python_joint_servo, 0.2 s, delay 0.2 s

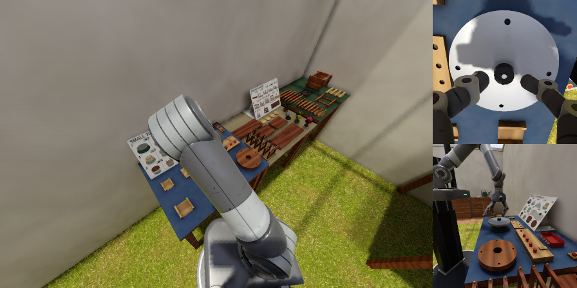R joints -54 38 -43 124 36 41 112, 479 128 928, 1 0 -100, -82 -57 -1, 40, tips 0 -32 176, 30 117 163, 0 31 178, -30 118 162. Torso joints 836. Base. Camera 17 150 1703, 66 -6 -75, -9 -100 0
arm.servo_j([-0.950, 0.668, -0.753, 2.162, 0.635, 0.718, 1.949])
arm.gripper.move(0.040)
arm.move_thumb(0.000, -0.032, 0.176)
arm.move_index(0.030, 0.117, 0.163)
arm.move_middle(0.000, 0.031, 0.178)
arm.move_ring(-0.030, 0.118, 0.162)
torso.move(0.836)
base.move(0.000, 0.000, 0.000)

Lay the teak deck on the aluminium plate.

arm.servo_j([-0.747, 0.601, -0.618, 2.128, 0.430, 0.688, 1.413])
arm.move_index(0.030, 0.125, 0.157)
arm.move_middle(0.000, 0.032, 0.178)
arm.move_ring(-0.030, 0.124, 0.158)
